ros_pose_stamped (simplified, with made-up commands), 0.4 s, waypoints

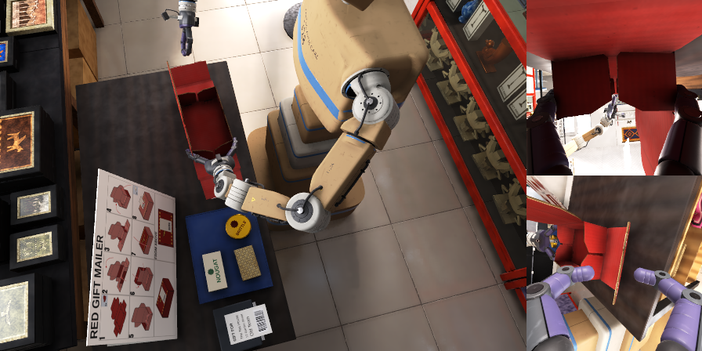R 453 -254 89, 24 76 -61, 19 -65 -74, 46, tips 0 -31 130, 0 31 131. L 424 95 48, 9 -88 -47, 100 8 4, 126, tips 0 80 143, 0 -77 144. Base. Camera 441 700 1191, -13 -38 -92, -97 23 4
right_pose: {position: {x: 0.4528, y: -0.2539, z: 0.0891}, orientation: {x: -0.896, y: -0.035, z: -0.148, w: 0.418}}
right_gripper: {position: 0.0458}
right_thumb: {thumb_x: 0.0000, thumb_y: -0.0315, thumb_z: 0.1302}
right_index: {index_x: 0.0000, index_y: 0.0309, index_z: 0.1306}
left_pose: {position: {x: 0.4243, y: 0.0950, z: 0.0477}, orientation: {x: 0.588, y: 0.624, z: -0.338, w: 0.389}}
left_gripper: {position: 0.1261}
left_thumb: {thumb_x: 0.0000, thumb_y: 0.0802, thumb_z: 0.1426}
left_index: {index_x: 0.0000, index_y: -0.0771, index_z: 0.1443}
base: {forward: 0.0000, left: 0.0000, turn_left: 0.000}

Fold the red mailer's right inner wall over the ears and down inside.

right_pose: {position: {x: 0.4629, y: -0.2974, z: 0.0598}, orientation: {x: -0.949, y: -0.035, z: -0.146, w: 0.277}}
right_gripper: {position: 0.0647}
right_thumb: {thumb_x: 0.0000, thumb_y: -0.0414, thumb_z: 0.1423}
right_index: {index_x: 0.0000, index_y: 0.0407, index_z: 0.1426}
left_pose: {position: {x: 0.4244, y: 0.0955, z: 0.0449}, orientation: {x: 0.590, y: 0.623, z: -0.338, w: 0.387}}
left_thumb: {thumb_x: 0.0000, thumb_y: 0.0635, thumb_z: 0.1488}
left_index: {index_x: 0.0000, index_y: -0.0471, index_z: 0.1523}
base: {forward: 0.0004, left: -0.0006, turn_left: 0.000}
